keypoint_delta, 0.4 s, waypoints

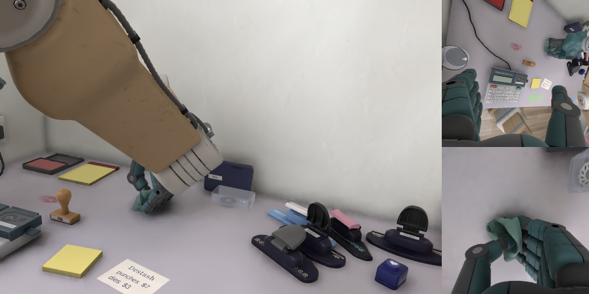R -138 399 841, 5 100 -2, 89 -5 -45, 0, tips 0 -12 176, 43 9 182, 14 9 182, -14 9 182, -43 9 182. L -528 156 736, 42 90 4, 91 -42 -2, 156, tips 0 97 180, 43 -93 183, 14 -93 183, -14 -93 183, -43 -93 183. Camera 426, 2 29 96, 100 -7 0

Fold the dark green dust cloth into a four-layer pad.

R500504500t500518491i500492496m500492496r500492496l500491496 L500500500500500500500501500
